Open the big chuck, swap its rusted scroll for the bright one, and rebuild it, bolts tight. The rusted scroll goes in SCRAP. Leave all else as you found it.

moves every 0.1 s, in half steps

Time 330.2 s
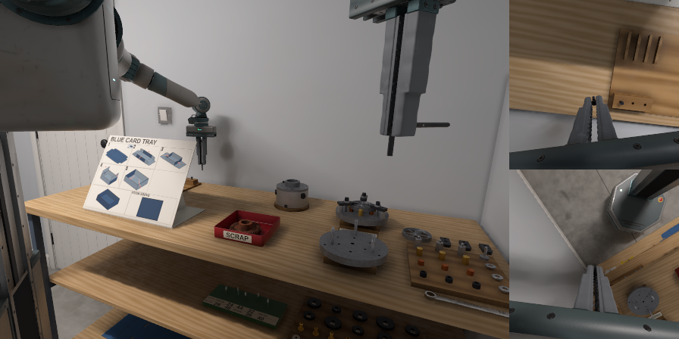C513 R540508330500600499458500591005e519444248 L443568581499600500401499512009e376466541

L628474401499458497500
L628476401499458497500e576514514
L626476400500456500500e583512512
L626478400500456500500e596516511
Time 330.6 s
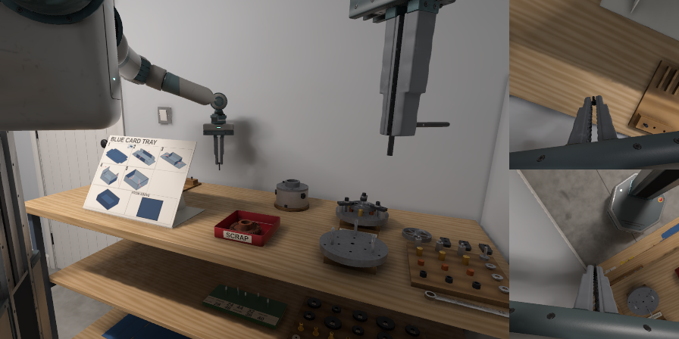C513 R540508330500600499458500591005e519444248 L465564565500600500401500487009e387468543

L628480401500456500500e604520508
L628482401500458500500e610520503
L628484401498458499500e614520499
L628486401501458498500e622518493
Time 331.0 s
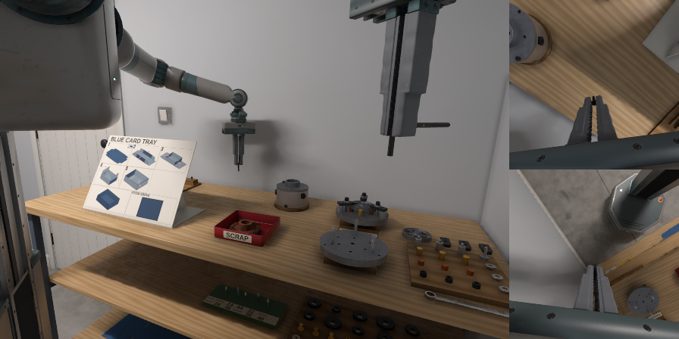C513 R540508330500600499458500591005e519444248 L487561548499600500407499463009e405471544

L628488401501456498500
L628488401501458498500
L628492401498458499500
L625498402498458499500
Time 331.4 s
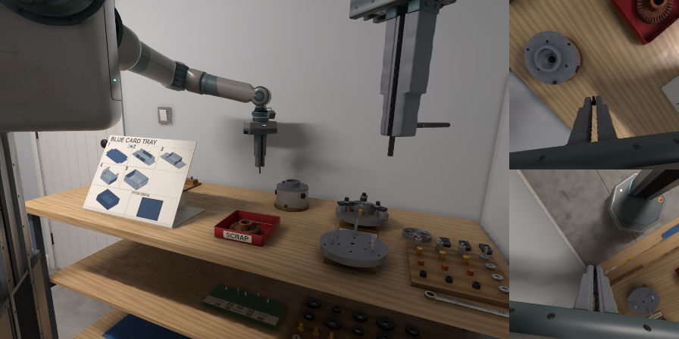C513 R540508330500600499458500591005e518444248 L509560532500600500419500441009e426474541

L615506411501460498500e627520459
L601512421501466498500e613516457
L577520439501472498500
L556526455501478498500
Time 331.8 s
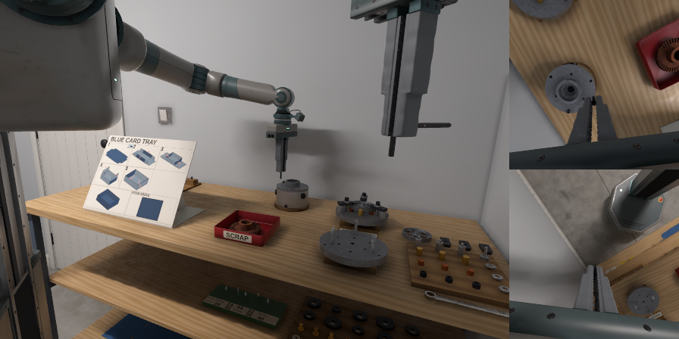C513 R540509330500600499458500591005e518444248 L528562518500600500434500425009e445477535

L532530474501486498500
L516532485501490498500
L505530493
L501524498
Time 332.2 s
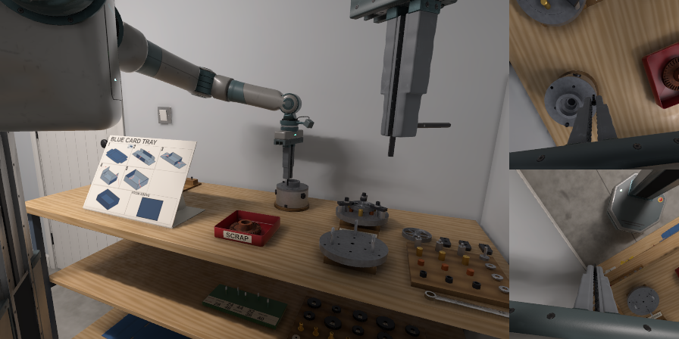C513 R540509330500600500458500591005e518444248 L532567514500600500439500420009e450481532

L497514501
hold
hold
L498498499
hold
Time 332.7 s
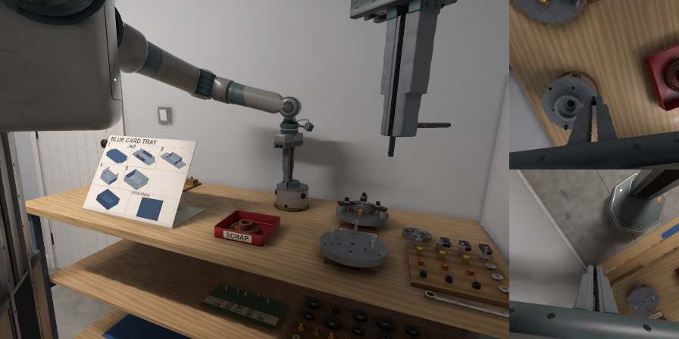C513 R540509330500600500458500591005e518444248 L532569514500600500439500420009e450482531

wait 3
L497498501
hold
hold
L495500502
hold
L495502502
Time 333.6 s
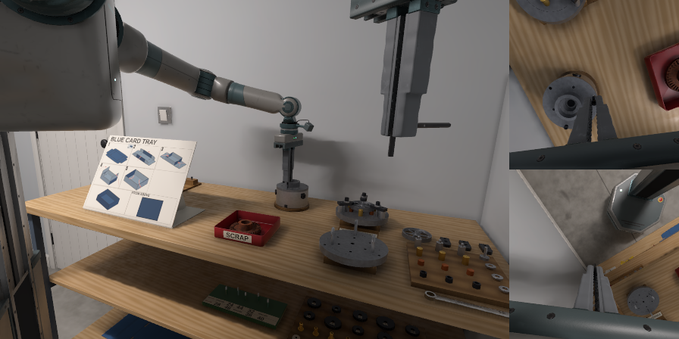C513 R540509330500600500458500591005e518444248 L532570514500600500439500420009e450482532

L496504500
L497506501
L498506499
L498504499
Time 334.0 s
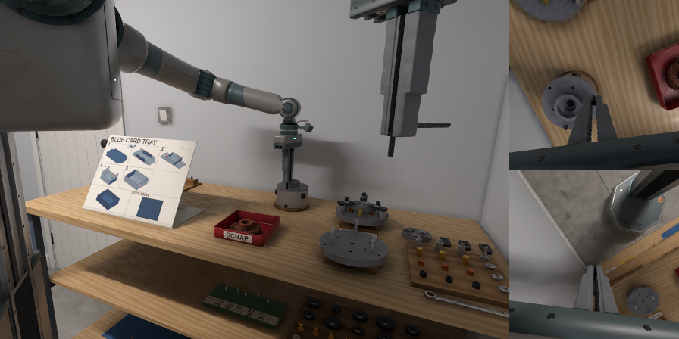C513 R540508330500600500458500591005e518444248 L532570515500600500439500420009e450482531

hold
hold
L498500499
L498496499
hold
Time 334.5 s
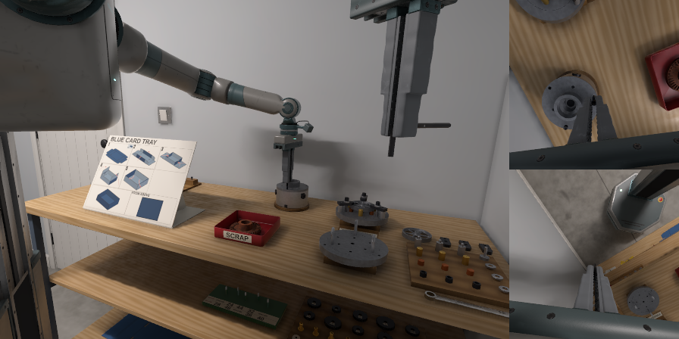C513 R540509330500600500458500591005e518444248 L532570515500600500439500420009e450482531

L496496499
L496500499
L496504499
hold
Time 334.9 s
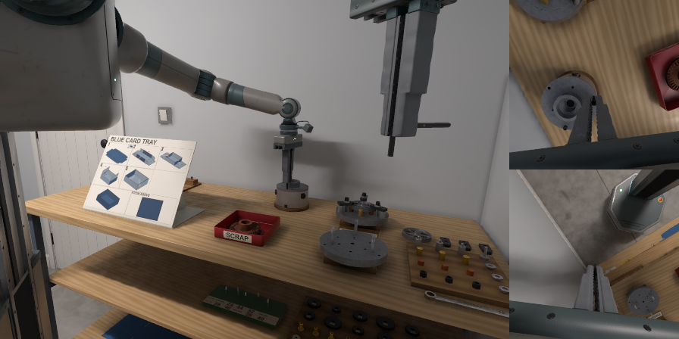C513 R540509330500600500458500591005e518444248 L532571514500600500439500420009e450483531

hold
hold
hold
L498506499500498500500
L498514499500494500500
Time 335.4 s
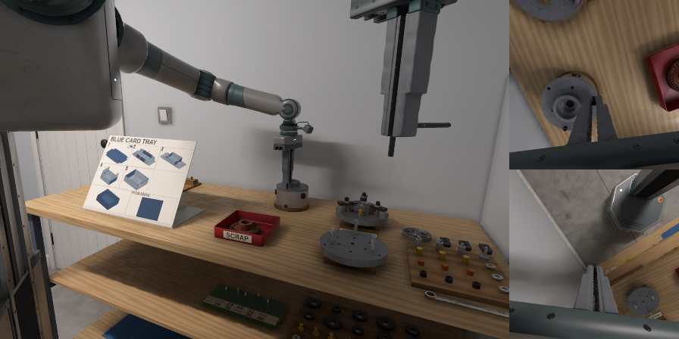C513 R540509330500600500458500591005e518444248 L532572514500600500440500420009e450483531

L498520499500492500500
L497522501500490500500
L497522501500492500500
L497520501500500500500
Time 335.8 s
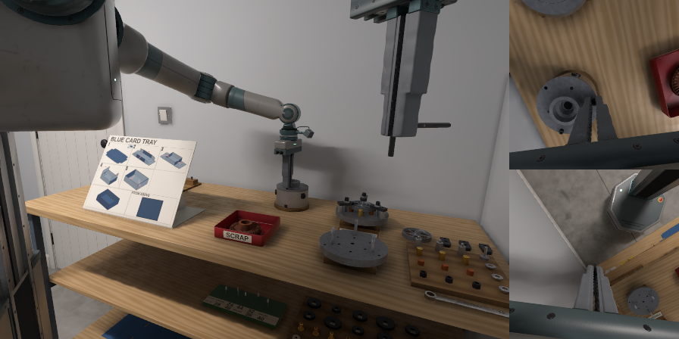C513 R540509330500600500458500591005e518444248 L532576514500600500444500417009e451485530

L498514499500542500500e511502494
L500506500500590500500e510496495
L498500499500626500500
L498500499500640500500e510492497
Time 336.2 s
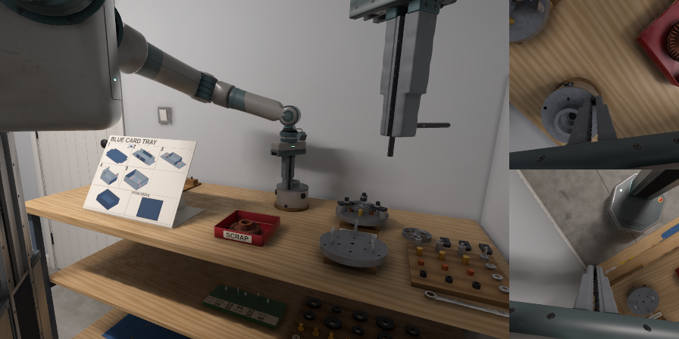C513 R540509330500600500458500591005e518444248 L532577515500600500411500455009e451485530

L498500499500644500500
L498500499500644500500
L498500499500644500500e512494496
L498500499500644500500
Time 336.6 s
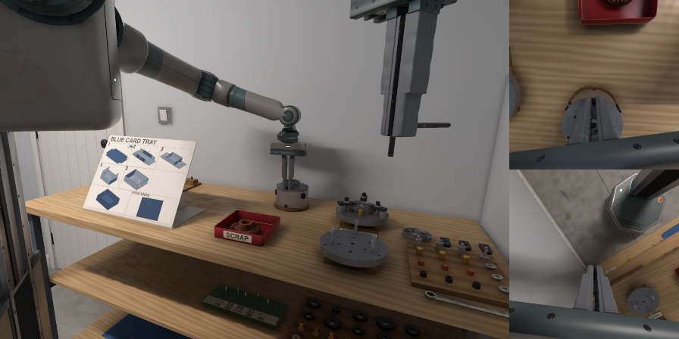C513 R540509330500600500458500591005e518444248 L532577515500600500407500537009e452483530

L498500499500646500500
L498500499500646500500e505494498
L498500499500646500500
L498500499500644500500
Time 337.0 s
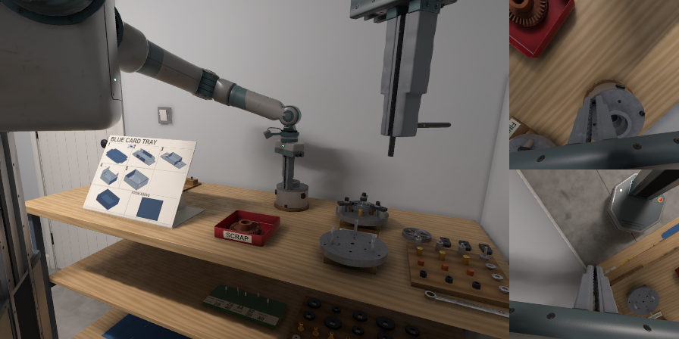C513 R540508330500600500458500591005e518444248 L532577515500600500467500594009e453482530

L499500497500644500500e508494497
L499500497500644500500
L499500497498646499500
L498500499498646499500e510494497
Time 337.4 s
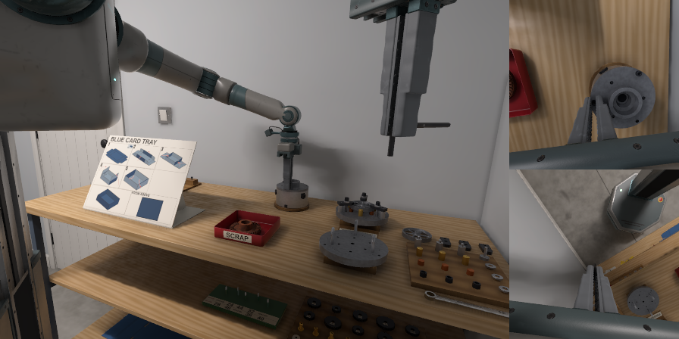C513 R540508330500600500458500591005e518444248 L532577514500600500549500587009e453481530

L498500499500646500500
L498500499501644498500
L498500499501644498500
L498500499500644500500e508496497
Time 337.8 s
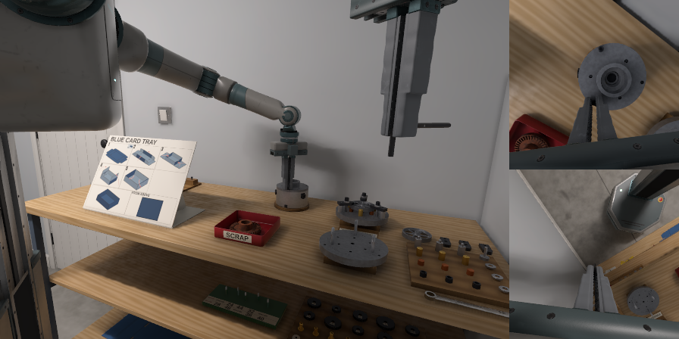C513 R540509330500600500458500591005e518444248 L532577514500600500598500520009e453480530

L498500499500646500500
L498500499500646500500
L498500499498646499500e508496497
L498500499498646499500
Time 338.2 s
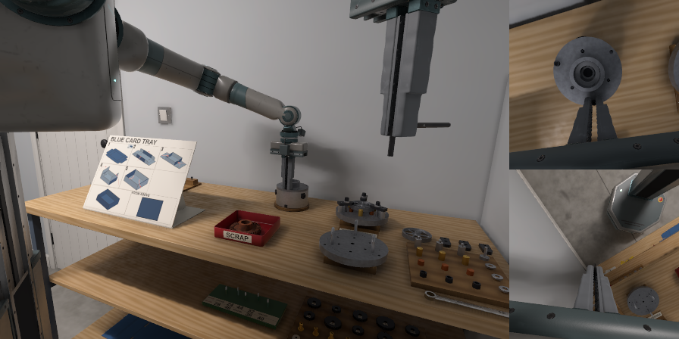C513 R540508330500600500458500591005e518444248 L532577514500600500580500439009e454479530

L498500499500644500500
L498500499501644498500e505496498
L498500499500644500500
L498500499498612499500
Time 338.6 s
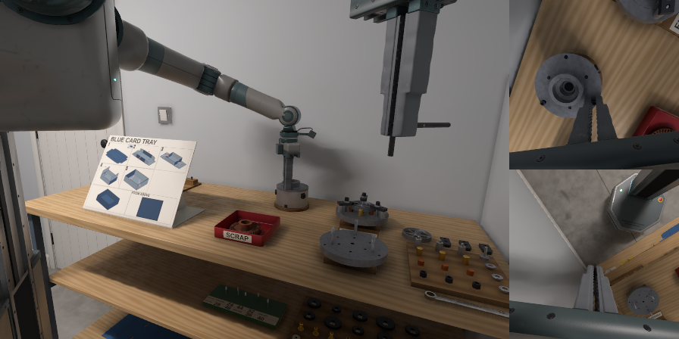C513 R540508330500600500458500591005e518444248 L532577515500600500508500400009e454478530

L498500499498566499500
hold
hold
hold
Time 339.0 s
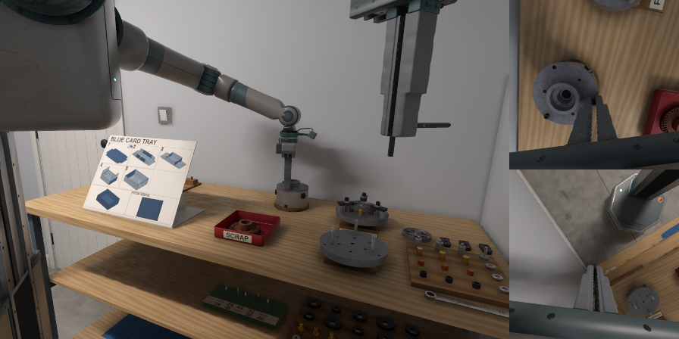C513 R540509330500600500458500591005e518444248 L532577515500600500488500401009e454478530

hold
L498500499500498500510
L498500499500498500507
hold
L498498499
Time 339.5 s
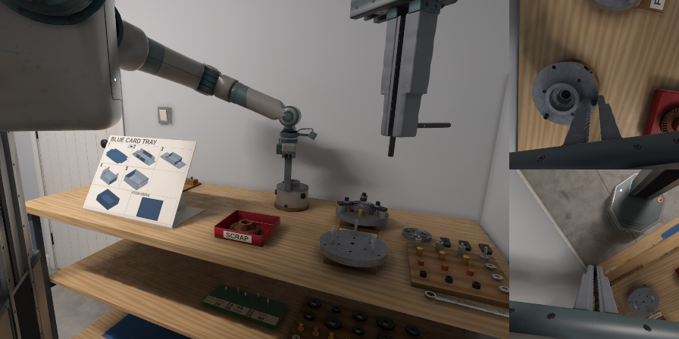C513 R540509330500600500458500591005e518444248 L532577514500600500489500401016e454478530

L498498499500486500500
L498496499500444500500
L498494499500398500500e505500498
L498494499500368500500
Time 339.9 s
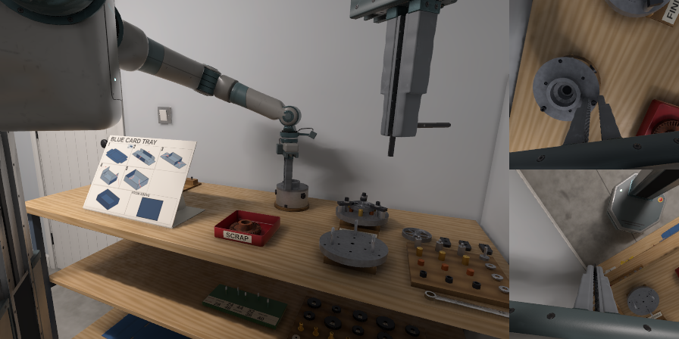C513 R540509330500600500458500591005e518444248 L532577514500600500515500401016e454478530

L498496499500358500500
L497498501500356500500e503506497
L497498501500356500500
L497498501500354500500
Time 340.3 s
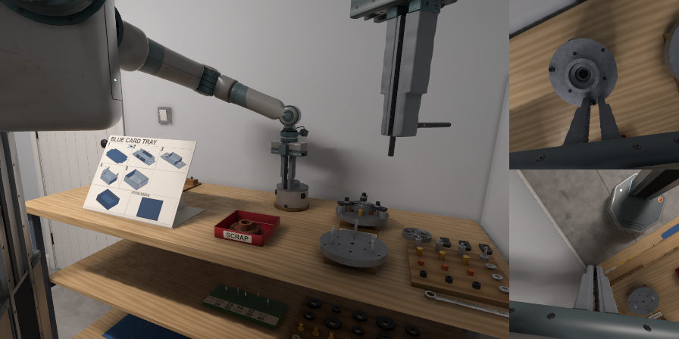C513 R540508330500600500458500591005e518444248 L532577514500600500584500445016e454478530

L498498499500354500500e503508497
L498498499500354500500
L498498499502356501500
L497498501500356500500e508504497
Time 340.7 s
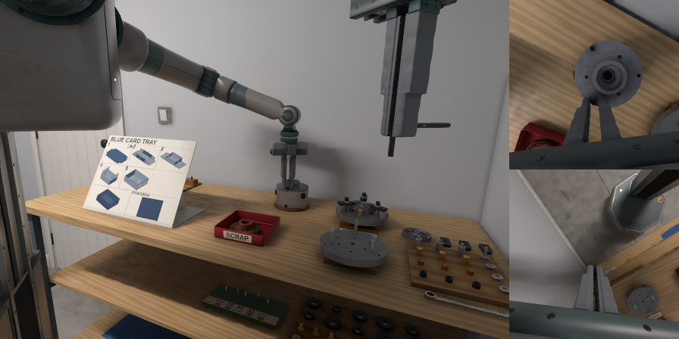C513 R540509330500600500458500591005e518444248 L532577514500600500596500527016e453480531

L497498501500356500500
L498498499500354500500
L498498499500354500500
L496498499500354500500e506508496
